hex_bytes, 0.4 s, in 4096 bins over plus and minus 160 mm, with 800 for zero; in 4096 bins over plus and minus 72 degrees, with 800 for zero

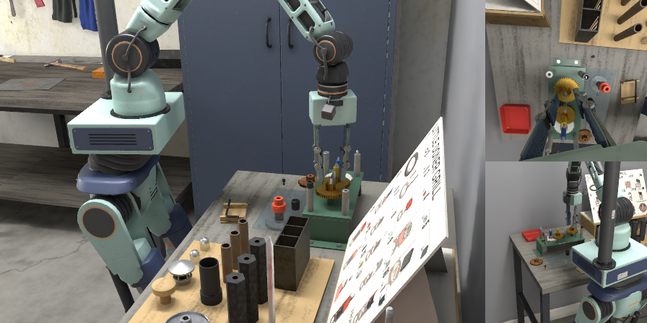R 178 517 1165, 0 100 0, -100 0 -2, 37. Base. Camera 672, -2 38 92, 100 5 0

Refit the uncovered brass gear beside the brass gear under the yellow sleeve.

8298138DF8057FD802BC0800800800
